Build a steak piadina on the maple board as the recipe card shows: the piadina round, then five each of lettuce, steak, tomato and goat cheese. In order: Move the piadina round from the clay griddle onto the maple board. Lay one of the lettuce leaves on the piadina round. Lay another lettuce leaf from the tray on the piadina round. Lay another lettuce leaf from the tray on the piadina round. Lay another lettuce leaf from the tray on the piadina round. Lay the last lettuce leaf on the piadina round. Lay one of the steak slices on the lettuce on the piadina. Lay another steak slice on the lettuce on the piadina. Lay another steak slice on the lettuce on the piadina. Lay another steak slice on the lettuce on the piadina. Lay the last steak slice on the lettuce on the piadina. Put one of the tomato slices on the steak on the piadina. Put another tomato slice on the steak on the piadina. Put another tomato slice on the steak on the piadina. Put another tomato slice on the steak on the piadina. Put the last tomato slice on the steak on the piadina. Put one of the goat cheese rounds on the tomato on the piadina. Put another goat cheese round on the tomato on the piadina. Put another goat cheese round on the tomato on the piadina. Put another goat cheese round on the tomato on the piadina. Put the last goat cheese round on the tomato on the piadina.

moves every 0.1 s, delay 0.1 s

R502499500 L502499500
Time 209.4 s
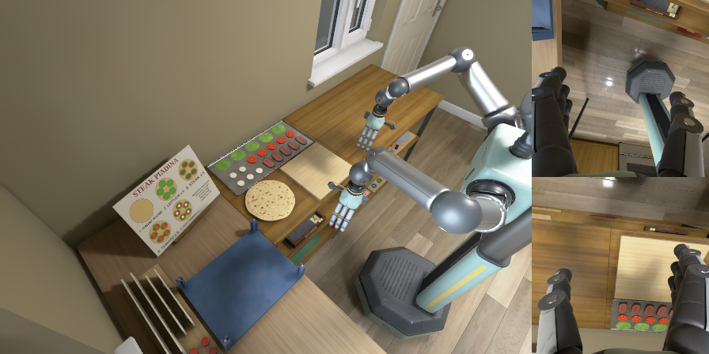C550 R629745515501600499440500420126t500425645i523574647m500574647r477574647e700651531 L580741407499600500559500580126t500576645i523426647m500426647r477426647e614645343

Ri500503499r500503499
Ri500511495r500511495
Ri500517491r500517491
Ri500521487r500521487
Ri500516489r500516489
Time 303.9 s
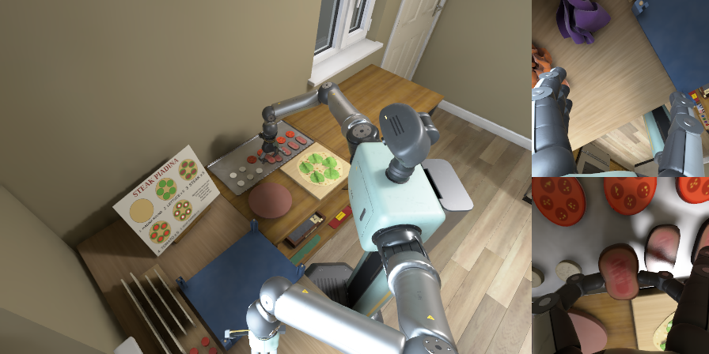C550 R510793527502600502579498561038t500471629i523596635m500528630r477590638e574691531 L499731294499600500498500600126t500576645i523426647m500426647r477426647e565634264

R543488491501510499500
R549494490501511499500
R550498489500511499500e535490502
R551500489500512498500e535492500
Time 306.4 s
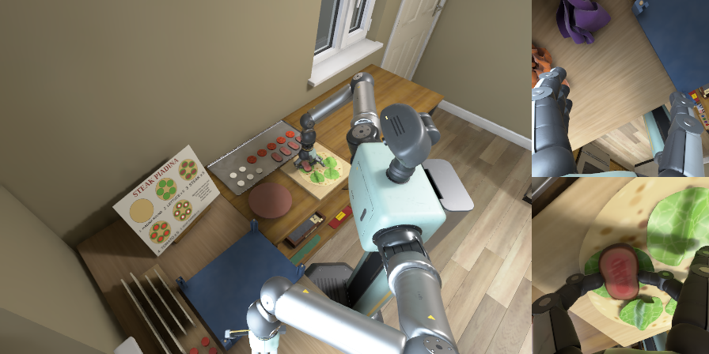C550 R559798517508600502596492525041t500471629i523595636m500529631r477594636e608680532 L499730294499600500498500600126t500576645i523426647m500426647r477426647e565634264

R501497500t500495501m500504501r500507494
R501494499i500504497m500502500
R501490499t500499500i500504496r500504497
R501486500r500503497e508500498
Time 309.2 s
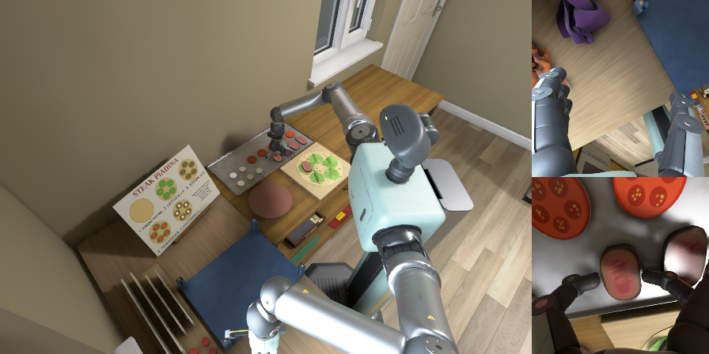C550 R519804539502600501584498555048t500467629i523603629m500533631r477602629e579691532 L499730294499600500498500600126t500576645i523426647m500426647r477426647e565635264

hold
hold
Rt500502500m500496500
R501502500t500506500m500493500
Rt500509500m500490500
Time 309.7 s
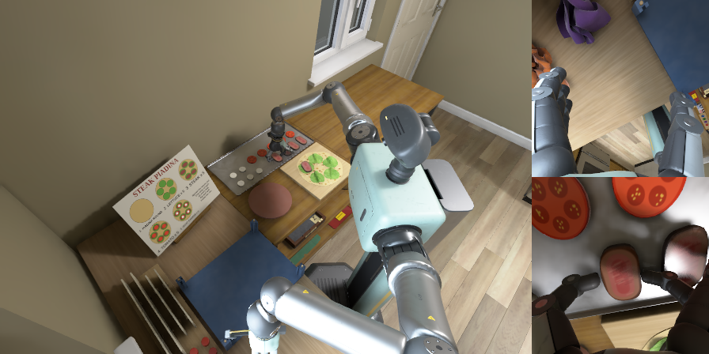C550 R519804539501600501584499554046t500467629i523603629m500531631r477602629e580691533 L499731294499600500498500600126t500576645i523426647m500426647r477426647e565635264

Rt500511500m500488500
Rt500502500m500498499
Rt500502499i500495504m500496498r500497503
Rt500502499i500494505r500495504
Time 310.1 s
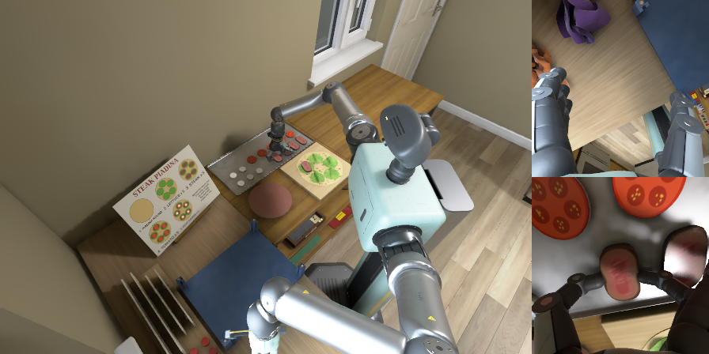C550 R519804539501600501584498554038t500472629i523602629m500528631r477602629e579691532 L499731294499600500498500600126t500576645i523426647m500426647r477426647e565635264

Ri500494505r500495504
Ri500494505r500496503
Ri500494505r500494504
Ri500494505r500494505
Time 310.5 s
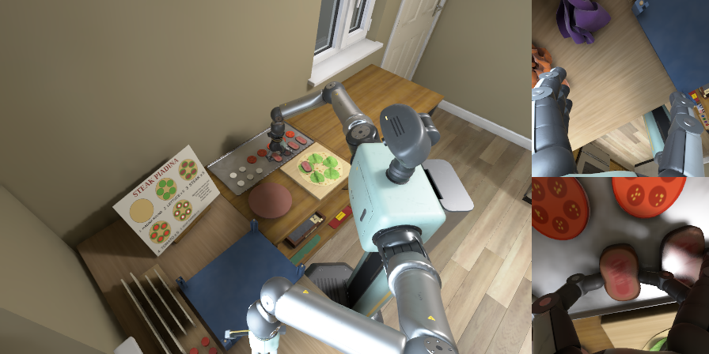C550 R519804539502600501584498554039t500472628i523598633m500528630r477598633e579691532 L499731294499600500498500600126t500576645i523426647m500426647r477426647e565635264

R501501500500500500500i500494505r500494505
Ri500495503
R501500499i500498502r500499501
R501499499
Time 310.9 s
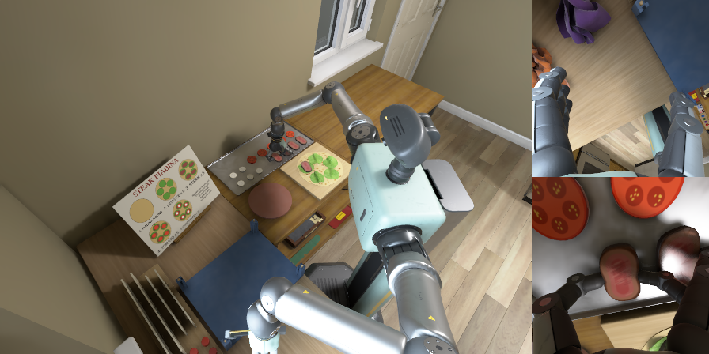C550 R519804539502600502584497554039t500472628i523596635m500528630r477596635e579691532 L499731294499600500498500600126t500576645i523426647m500426647r477426647e565635264

R500497499i500496503
R501495499i500498502
R501492499
R501488499i500499500
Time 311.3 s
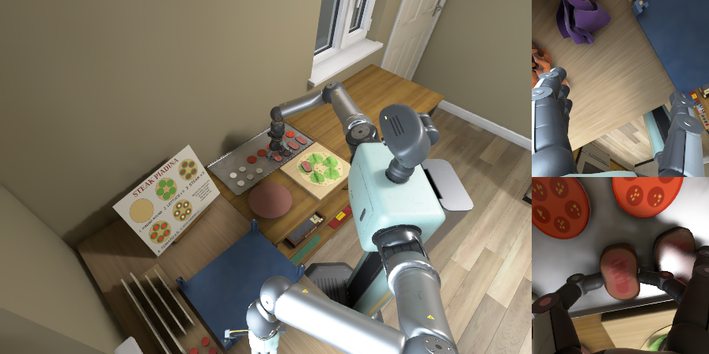C550 R519803539502600501584498554039t500471629i523594636m500528630r477596635e580691533 L499730294499600500498500600126t500576645i523426647m500426647r477426647e565635264

R501483499i500500499
R505478497i500499500
R512473492i500497502
R522475484500500499500m500496499
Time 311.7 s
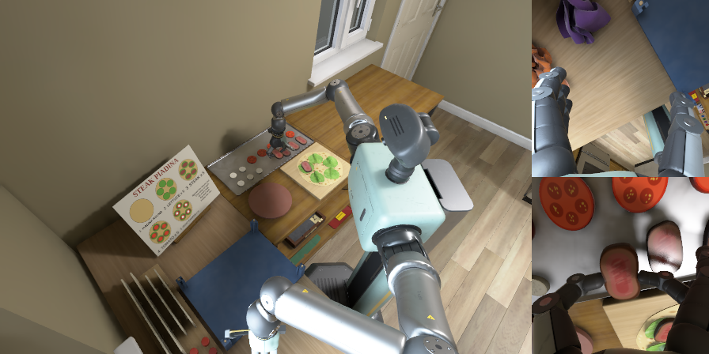C550 R520795538502600501584498554039t500472629i523593636m500528630r477596635e583689533 L499730294499600500498500600126t500576645i523426647m500426647r477426647e565635264

R533482475501500499500
R540491470501500499500e530491501
R541497469500500499500e528494499
R540499469500500499500
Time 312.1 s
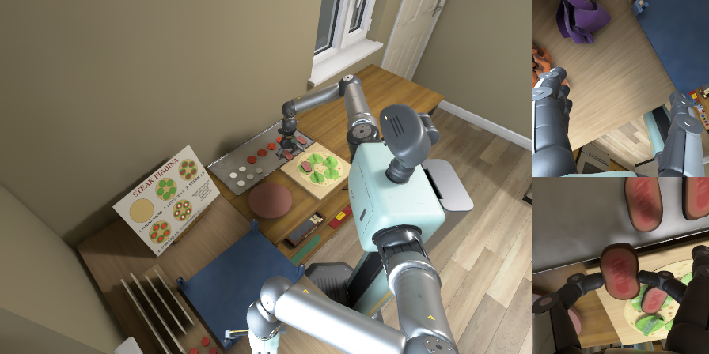C550 R535789527503600503584496554039t500472629i523590639m500528630r477596635e596683534 L499730294499600500498500600126t500576645i523426647m500426647r477426647e565635264

R541500469501500498500
R542500468
R542500468
R541501470500500499500e520495495
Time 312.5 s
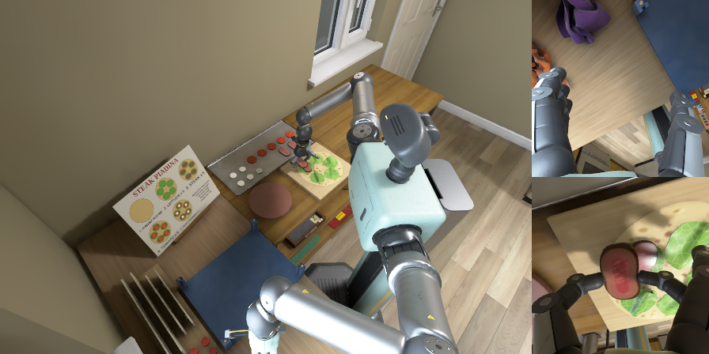C550 R552789513504600504584494554039t500472629i523590639m500528630r477596635e607680532 L499731294499600500498500600126t500576645i523426647m500426647r477426647e565634264

R540503470
R534508474500499499500
R526516481
R516519488500500499500
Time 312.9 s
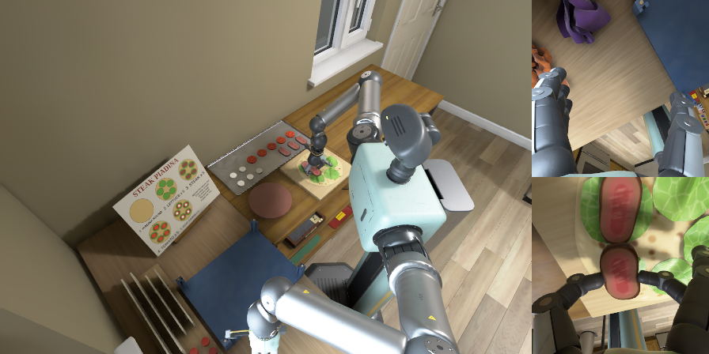C550 R568792501506600504583493555039t500472629i523590639m500528630r477596635e615677530 L499730294499600500498500600126t500576645i523426647m500426647r477426647e565634264

R506517495
R502511499
hold
hold
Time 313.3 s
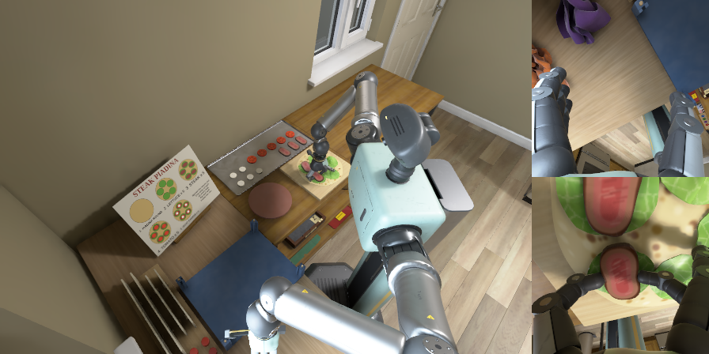C550 R571798499507600504584492554039t500472629i523590639m500528630r477596635e611678531 L499731294499600500498500600126t500576645i523426647m500426647r477426647e564634264

hold
hold
R500501500
Rt500501500i500503498m500498500r500502499
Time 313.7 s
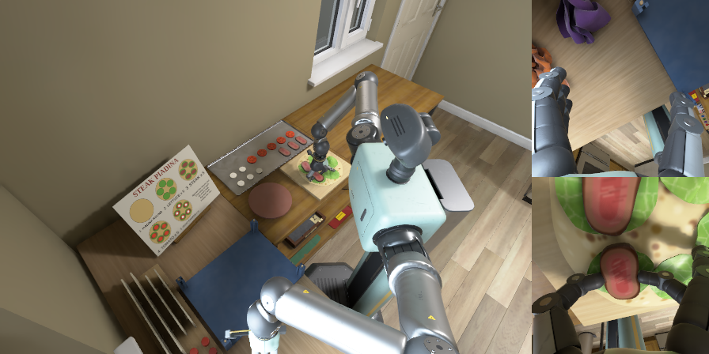C550 R571798499507600504584492554039t500472629i523590639m500528630r477596635e611678531 L499730294499600500498500600126t500576645i523426647m500426647r477426647e565634264

Rt500497501i500509494m500502501r500504496
Rt500495501i500512491m500504501
R502497499t500495500m500504500
R501494499t500496500m500503500
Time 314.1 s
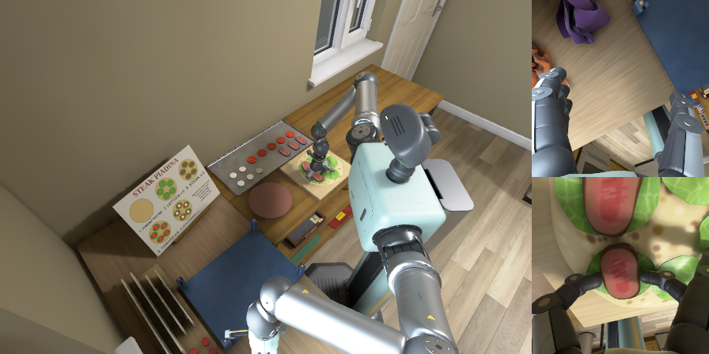C550 R571798499507600504584492554044t500468630i523600632m500531631r477596635e611678531 L499731294499600500498500600126t500576645i523426647m500426647r477426647e565634264

R501490500i500503497
R500487500
R499484503
R495484509i500503497e512499497
